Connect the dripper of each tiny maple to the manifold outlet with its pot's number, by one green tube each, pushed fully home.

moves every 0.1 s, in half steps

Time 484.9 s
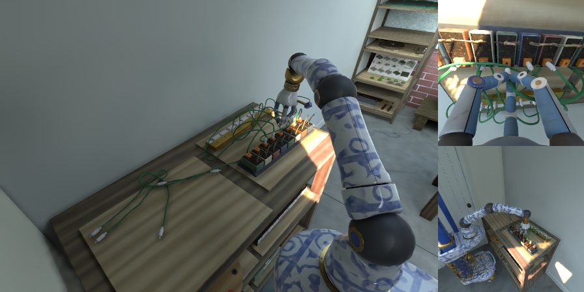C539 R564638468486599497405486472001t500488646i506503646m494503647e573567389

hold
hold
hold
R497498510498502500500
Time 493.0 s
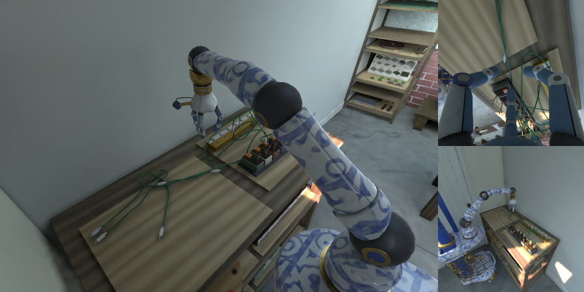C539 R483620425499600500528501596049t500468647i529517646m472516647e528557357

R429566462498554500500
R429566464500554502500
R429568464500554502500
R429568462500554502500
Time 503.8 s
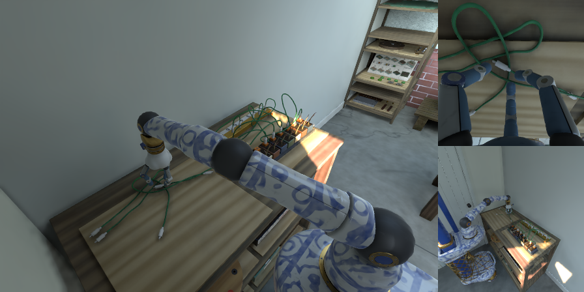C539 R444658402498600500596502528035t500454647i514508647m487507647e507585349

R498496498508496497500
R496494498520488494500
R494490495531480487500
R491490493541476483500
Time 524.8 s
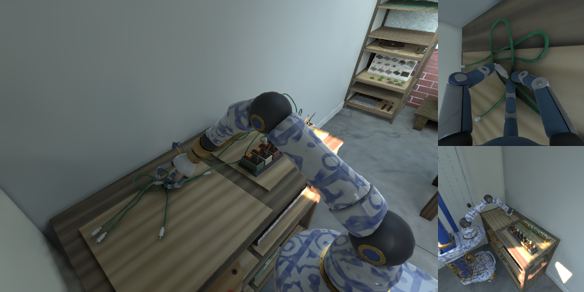C539 R445663404428567484566574515023t500459649i508504647m492504647e528566366

Rt500508500
Rt500509500
Rt500509499
Rt500509499
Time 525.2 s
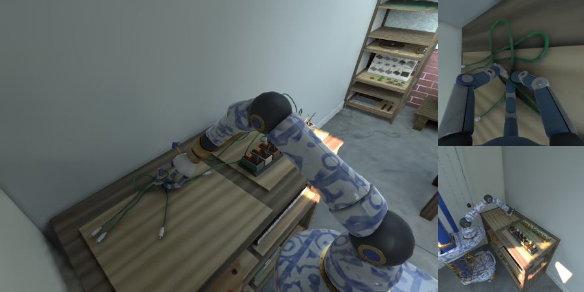C539 R445663404428567484566574515017t500469649i508504647m492504647e528566366

Rt500509499
Rt500508499
Rt500508499
Rt500508498
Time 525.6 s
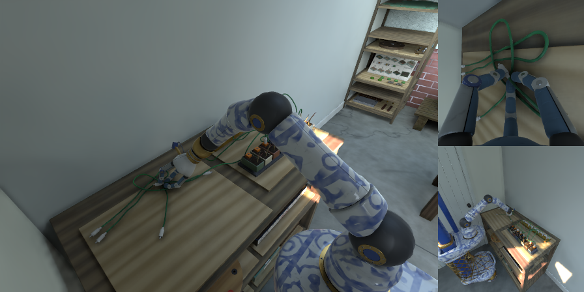C539 R445663404428567484566574515009t500480648i508505647m492504647e528566366

Rt500509497
Rt500510496
Rt500502501i497498500m503499500
Rt500498501i495497499m505498500
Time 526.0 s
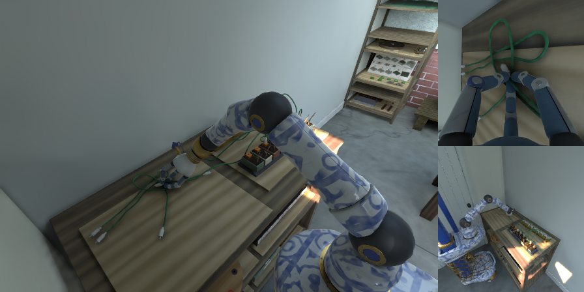C539 R445663404428567484566574515004t500487646i508505648m492504647e528566366

Rt500497501i494496499
Ri493496499m507497499
Rt500502499i494498497m505498497
Rt500508497i489495493m511495493
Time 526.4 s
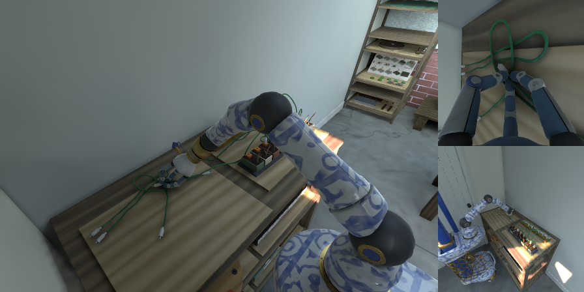C539 R445663404428567484566574515004t500485647i507502649m493502649e528566366

Rt500509497i487494492m513495492
R500498500t500506498i489495494m511496494
R500496500
R500494500
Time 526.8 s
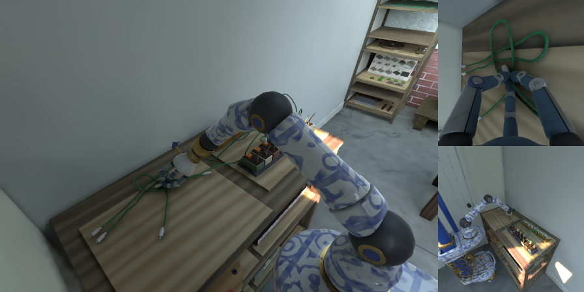C539 R445662404428567484566574515002t500487646i507502648m493502648e528566366

R500490500
R500490500
R500490500
R500492500
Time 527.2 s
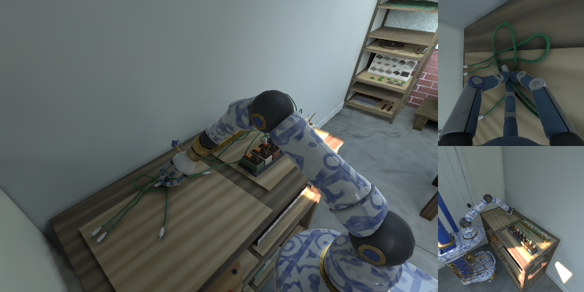C539 R445660404428567484566574515002t500487646i507502648m493502648e529565365

R500494500
hold
hold
hold
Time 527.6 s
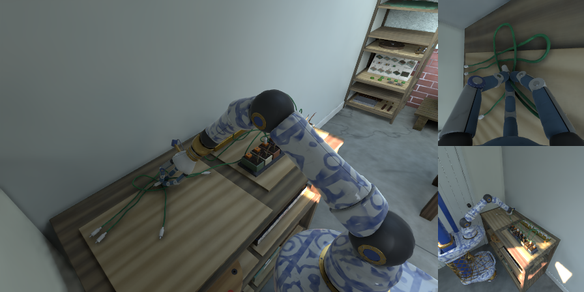C539 R445660404428567484566574515002t500487646i507502648m493502648e529564365

R502480504506494499500
R504456506514488499500
R507428509522480498500
R507410511528474498500
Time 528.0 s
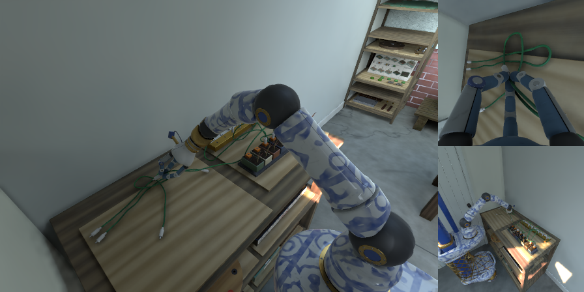C539 R446649406430570485564571530002t500487646i507502648m493502648e530560362

R509396515532470497500
R509394515534466497500
R509400515532468495500
R507412513526472496500
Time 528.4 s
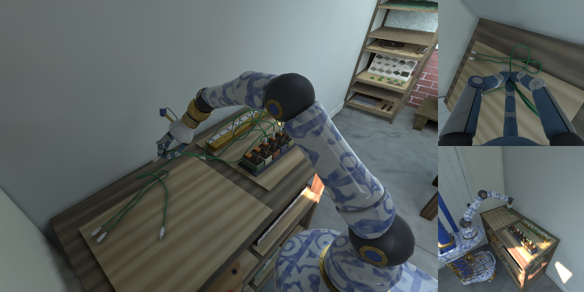C539 R448628409435575486555558560002t500487646i507502648m493502648e534552357

R505436508518480498500
R502460506512488499500
R500482502506494499500
R500494500
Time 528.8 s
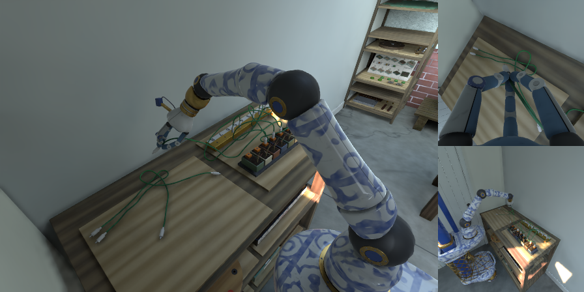C539 R449620410437576487550553568002t500487646i507502648m493502648e536550355

hold
hold
hold
hold
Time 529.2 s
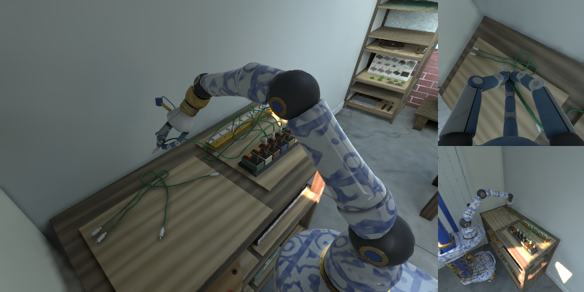C539 R449620410437576487550553568002t500487646i507502648m493502648e536550355

B500499500
B500493500
B501481500
B501468500
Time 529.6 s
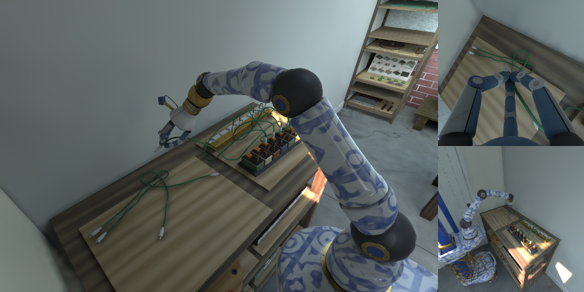C539 R452620413437576487550553568002t500487646i507502648m493502648e538550358

B502457500
B502450500
B502447500
B502449500
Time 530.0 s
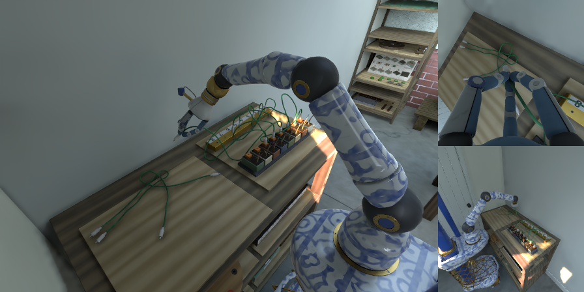C539 R467620429437576487550553568002t500487646i507502648m493502648e551550373

B502455500
B501466500
B500478500
hold
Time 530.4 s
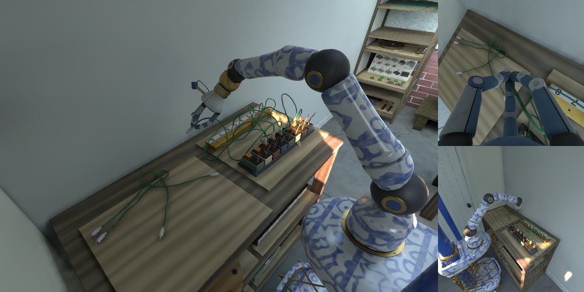C539 R475620439437576487550554568002t500487646i507502648m493502648e562550384

hold
hold
hold
hold
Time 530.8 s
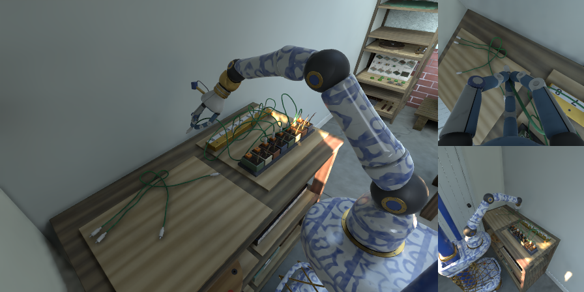C539 R475620439437576487550553568002t500487646i507502648m493502648e562550384

hold
R500500500502498500500
R504500506510488499500
R507498511522476496500
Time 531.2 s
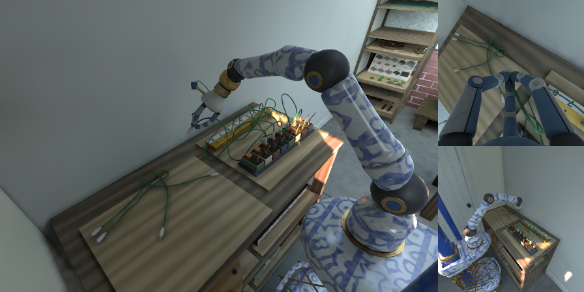C539 R475620439438577487546550574002t500487646i507502648m493502648e562550384

R511498517536458495500
R516500521545444492500
R518500527549434490500
R518498529549428490500
